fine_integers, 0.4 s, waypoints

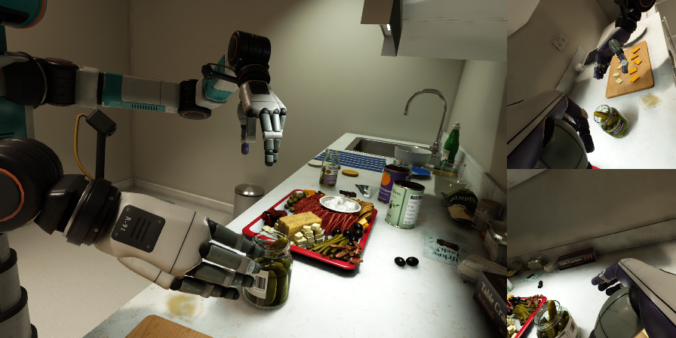R 660 -47 1058, 12 82 -56, 99 -13 2, 93, tips 15 -7 122, 21 100 120, 4 102 122, -12 102 120, -28 99 100. L 600 169 1120, 9 -4 -100, -63 77 -8, 68, tips 15 10 122, 19 -30 89, 4 -117 120, -12 -89 120, -16 -29 66. Camera 829 -352 1258, -38 88 -28, 91 42 9
66046,-4692,105796,-17510,-15521,-9538,9259,1477,-650,12229,2126,10015,12015,397,10203,12247,-1245,10192,11964,-2843,9940,9965,60036,16924,112037,-10303,28936,-955,6838,1506,993,12197,1912,-3017,8936,395,-11674,11997,-1233,-8925,11958,-1615,-2854,6636

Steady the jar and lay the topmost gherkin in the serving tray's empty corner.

67515,-2399,99833,-15658,-13191,-11664,9277,1489,-683,12223,2123,10027,12040,396,10207,12242,-1249,10196,11962,-2837,9949,9943,63881,12723,107878,-6389,29845,-1215,6833,1502,975,12202,1913,-3084,7735,401,-11693,11990,-1201,-8895,11959,-1714,-2904,6399
